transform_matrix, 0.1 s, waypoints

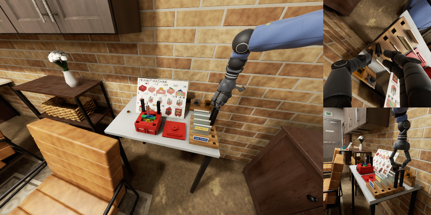R 722 -336 183, 1 1 -100, -57 82 0, 31, tips 0 -27 176, 15 26 178, -15 26 178. Base. Head 4 37. Camera 136 -7 587, 80 6 -60, 7 -100 -1
matrix: -0.824 -0.566 0.009 0.722 -0.566 0.824 0.005 -0.336 -0.010 -0.001 -1.000 0.183; gripper: 0.031; thumb: 0.000 -0.027 0.176; index: 0.015 0.026 0.178; middle: -0.015 0.026 0.178
base: 0.000 0.000 0.000
head: 0.071 0.648

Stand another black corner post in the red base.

matrix: -0.820 -0.572 0.006 0.723 -0.572 0.820 0.006 -0.336 -0.009 0.001 -1.000 0.146; thumb: 0.000 -0.028 0.176; middle: -0.015 0.027 0.178
head: 0.067 0.650
